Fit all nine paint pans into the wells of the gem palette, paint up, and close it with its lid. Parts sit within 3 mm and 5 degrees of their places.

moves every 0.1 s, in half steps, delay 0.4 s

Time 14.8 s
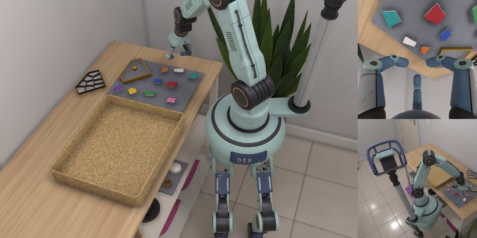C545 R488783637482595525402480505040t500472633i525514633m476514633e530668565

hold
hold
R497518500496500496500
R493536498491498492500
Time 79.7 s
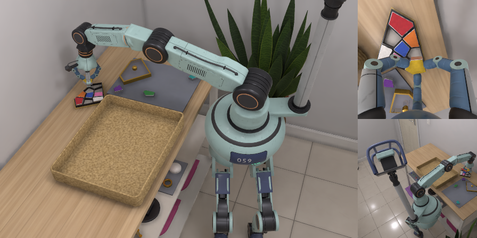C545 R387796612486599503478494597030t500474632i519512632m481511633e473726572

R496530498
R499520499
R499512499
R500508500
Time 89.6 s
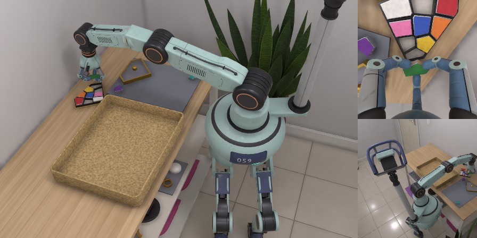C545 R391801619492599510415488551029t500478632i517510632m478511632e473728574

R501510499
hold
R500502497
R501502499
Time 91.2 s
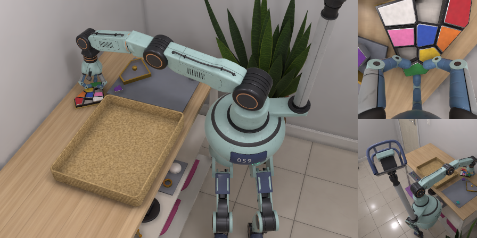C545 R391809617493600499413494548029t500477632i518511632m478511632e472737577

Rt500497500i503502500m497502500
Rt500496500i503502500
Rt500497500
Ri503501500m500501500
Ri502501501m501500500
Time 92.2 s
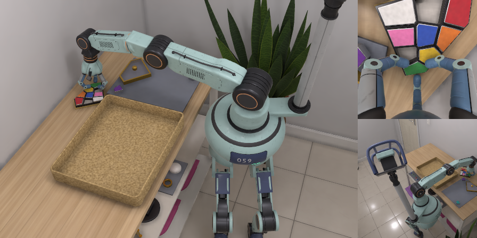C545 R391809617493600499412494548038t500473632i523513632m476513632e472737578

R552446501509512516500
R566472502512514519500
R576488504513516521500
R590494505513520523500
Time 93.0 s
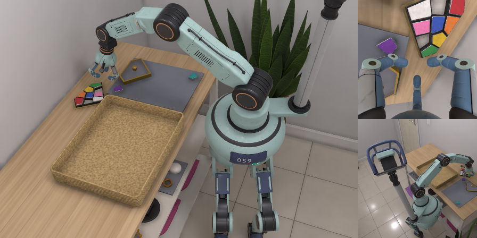C545 R409795619473595513424471559043t500471632i526515633m474514632e489694566

R616502509497528503500
R613502509494526500500
R613502509493526498500
R614502511493526495500
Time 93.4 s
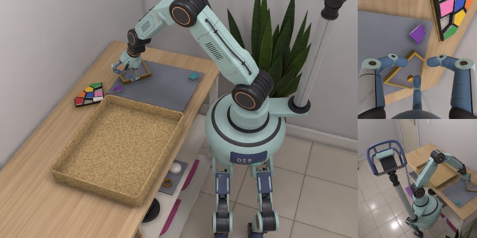C545 R435794621464590524443458570043t500471632i526515633m474514632e504679562

R614504511493526495500
R613504509492528494500
R613502509489528491500
R613502509487528488500
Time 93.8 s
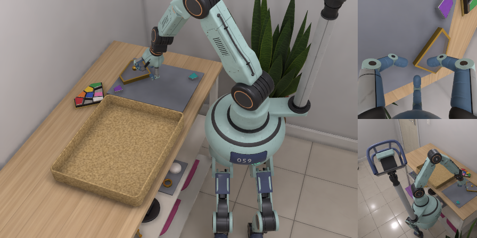C545 R459794623469591527458461582043t500471632i526515633m474514632e515673561

R613502512485528486500
R607504512487526488500
R601504511488524492500
R573510507493518495500
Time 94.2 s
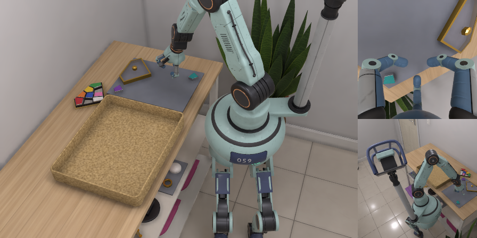C545 R484794625478594526474469591043t500471632i526515633m474514632e525668561

R542520505497510497500
R517518501
hold
hold
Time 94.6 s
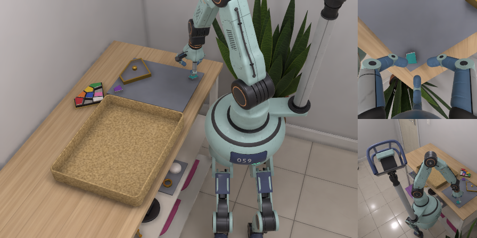C545 R505795627486597521489477597043t500471632i526515633m474514632e533666564

hold
R497510503495500497500
R493522504489500494500
R490530504482500489500
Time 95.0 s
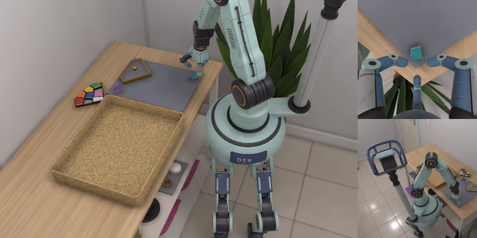C545 R507798627488597521490478597043t500471632i526515633m474514632e533667566

R487530506477500486500
R490530507477500486500
R493530504482500489500t500502500i498499500m502499500
R496526501489498494500
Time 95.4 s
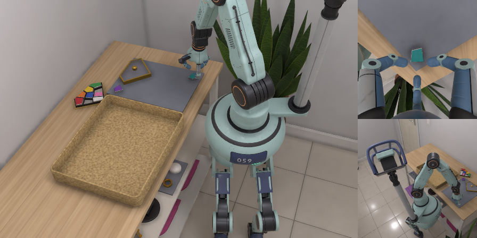C545 R506802628492599513489486598043t500471632i526515633m474514632e530670571

R497520500t500502500
R500510500500500500500t500504499i496498498m504498498
Rt500500501i499500500m501500500
R500500500
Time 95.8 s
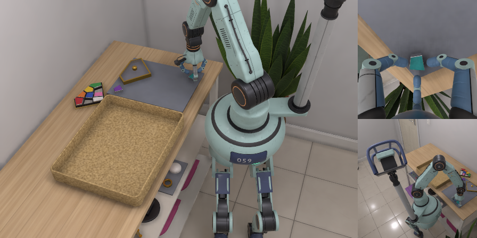C545 R505808628500600500488500599041t500472632i525514633m475514632e524676580

Rt500503501i497498501m503498501
hold
Rt500505499i496497500m504498500
Rt500504500i496497500m504498500
Rt500501499i497499499m502499499
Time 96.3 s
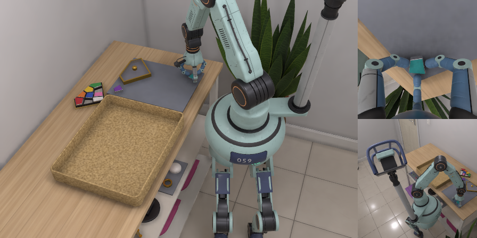C545 R504809628500600500488500599037t500473633i523513632m477513632e524677581

Rt500504497i492495495m508496496
Rt500508494i487492491m513493491
Rt500510494i486491490m514492491
hold
Rm512493492
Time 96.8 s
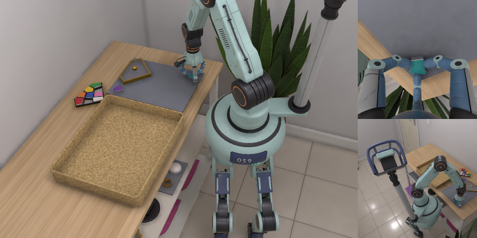C545 R504809628500600500488500599030t500477633i520512633m480511633e524677581

hold
hold
R500484500
R500466500
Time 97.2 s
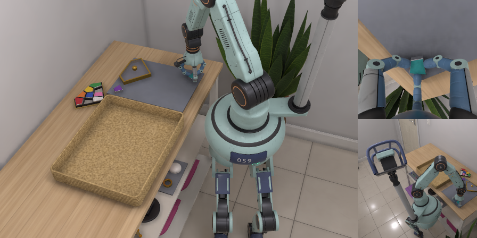C545 R504809628500600500488500599029t500477633i520511633m482511632e524677581

R496438498501498501500
R486418496505492503500
R454424485512472508500
R422450473521452511500
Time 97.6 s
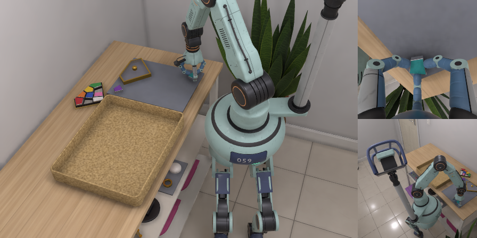C545 R504806628500600500488500599029t500477633i520511633m482511632e525675579

R403474469529440514500
R397492466532436517500
R393500467530434516500
R393502467528434513500t500511493m511493493
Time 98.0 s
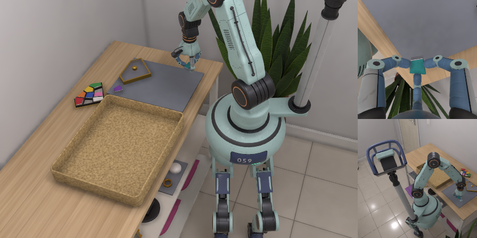C545 R495791625494599509469490594029t500477633i520511633m482511632e528668565

R390502467525432507500
R387502467523432501500
R388502468520434498500
R386500468517434495500i486490489
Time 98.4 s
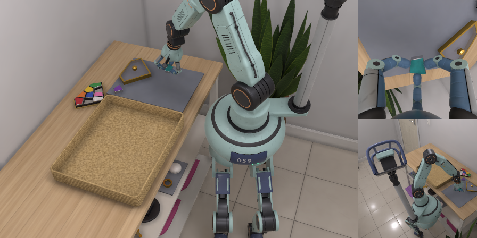C545 R471790618476594523431466564028t500476633i520512633m482510631e523668556

R386500468517434492500
R387500467519434491500
R384500467519434491500i486489489m510493494
R383500468516434488500
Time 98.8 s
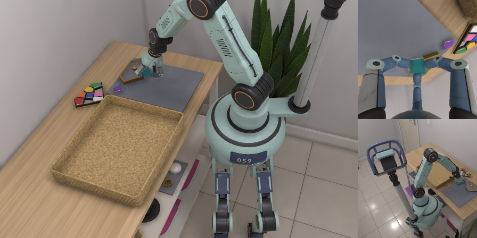C545 R446790611466591523409462517028t500477633i520512633m482510631e513672554

R386502468514434480500
R386502468511436474500
R383500468509436468500
R387502470506436465500
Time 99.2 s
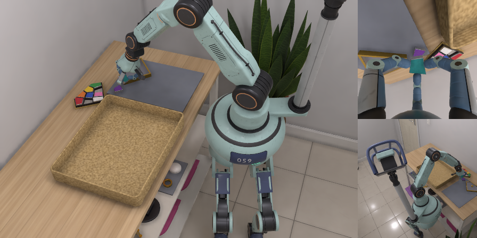C545 R422790604464591518410471467028t500476633i520512633m482510631e501680553

R402510475505444469500
R418518480503454476500
R441524485501466483500
R469532493500482494500i487488489m509495495
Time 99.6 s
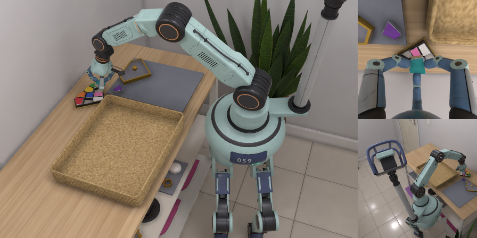C545 R397790596480597511432494427028t500476633i520512633m482509631e483698556

R487526498500494500500
R497510500
hold
hold
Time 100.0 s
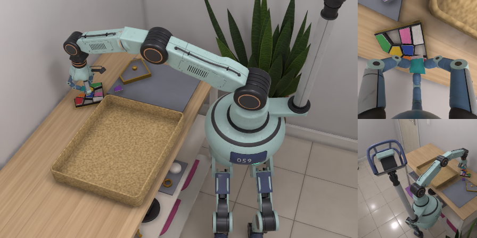C545 R385795593492599508453504412028t500476633i520512633m483509631e471720559

R500502500
R500512500501500499500
R503524500503500495500
R504534499503500492500
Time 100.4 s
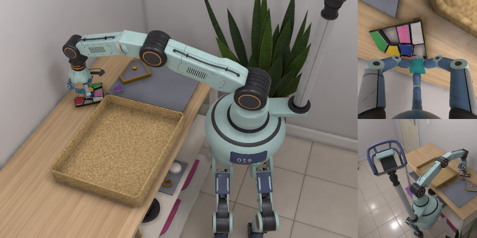C545 R385797593491599508453503412028t500476633i520511633m483509631e471720559

R503538497503500489500
R501530499503500492500i487487489m508496496
R501522499
R503514500
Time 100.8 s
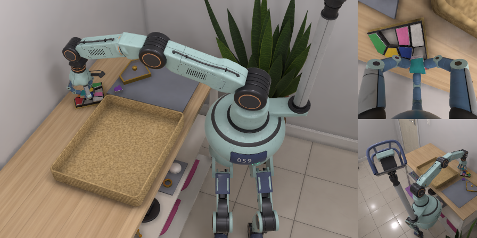C545 R385801593495599510454506412028t500477633i520511633m483509631e470724559

R501510501
R501506499
hold
R501502499499500499500m506497497
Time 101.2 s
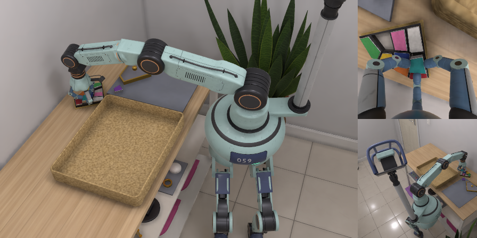C545 R386806593498599511454509412028t500476633i520511633m484509631e468729559

hold
R499504501495500497500
R499504501490500498500
R500504503490500498500
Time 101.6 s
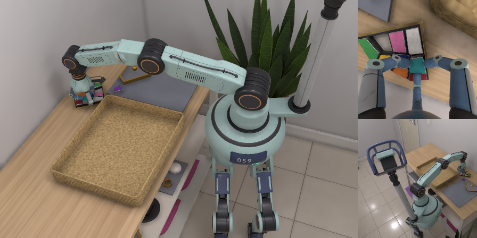C545 R386807592499599511454509412028t500476633i520511633m484509632e468729559

R500502503492500497500
Rt500512492
hold
hold
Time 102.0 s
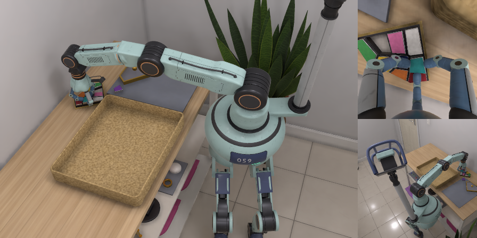C545 R386808592500600506454505411028t500476633i520511633m483509632e467734562

Rt500506497i493493495m503498499
Rt500500501i499500500m500499500
Rt500498500i502501500m498501500
Rt500496500i503502500m497502500
hold
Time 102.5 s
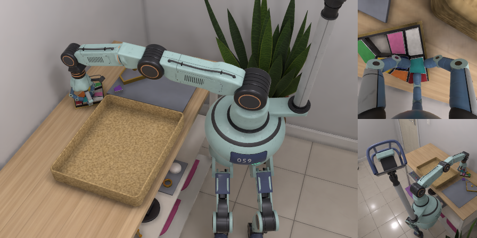C545 R386808593502600504454504411028t500476633i520511633m483509632e467738563

hold
hold
hold
R500494500t500496500i503502500m492505501
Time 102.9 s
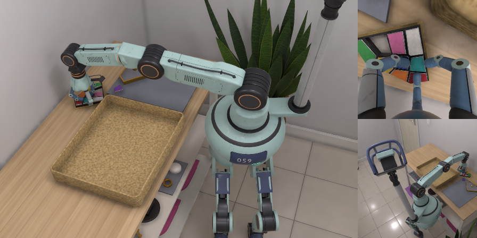C545 R386808593502600504454504411033t500473633i523512633m481510632e467738563

R500480500t500497500m491506501
R503464503500502506500t500498499m494504500
R514452506502506514500
R522444510505508520500
R536450516507514526500m501500500
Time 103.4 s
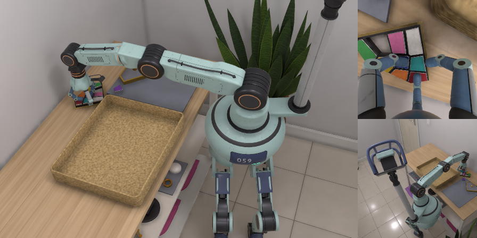C545 R386806593502600504454504411042t500470633i525514633m476514633e467737563

R548464524507522534500
R562474530505528536500
R579484537501536526500
R592496546495544512500
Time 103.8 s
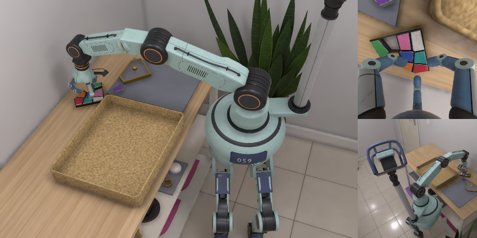C545 R390796595487599507448499415045t500469632i526515633m474515632e475711559

R589508549489544499500
R581516546485540489500
R551524530489526488500
R523528514495512494500
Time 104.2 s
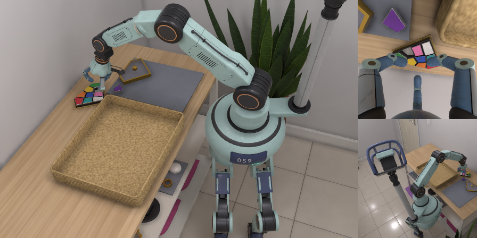C545 R405792603470595514429488431044t500469632i526515633m474515632e489691557

R507520502
R503508500
hold
hold
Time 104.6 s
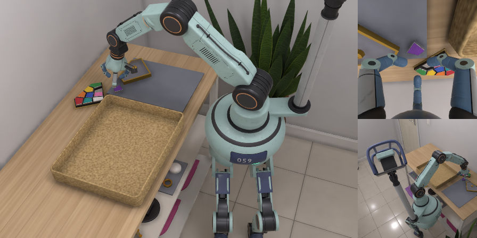C545 R417797610478597511416487448044t500469632i526515633m474515632e492690561

R499510501497500494500
R499520501495500488500
R497530500491498481500
R496530501486498475500
R499530501487500477500
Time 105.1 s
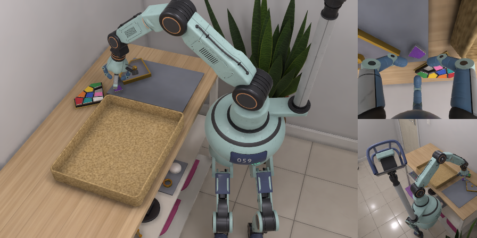C545 R418798610479597511415487448044t500469632i526515633m474515632e491691562

R500530503491500481500t500503500i497499499m502498500
R500526500t500501500i496498498m503498499
R500520500497500497500t500502500i498499499m502499500
R500512500t500504499i496498498m504498498
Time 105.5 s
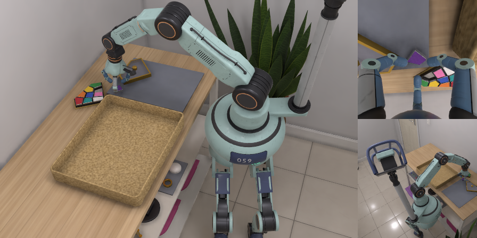C545 R418804610494600503414496448044t500469632i526515633m474515632e484701567

Rt500508497i492496496m508495496
Rt500501501i501501501m499500501
Rt500503501i498499502m502499502
Rt500499501i499500501m501500501
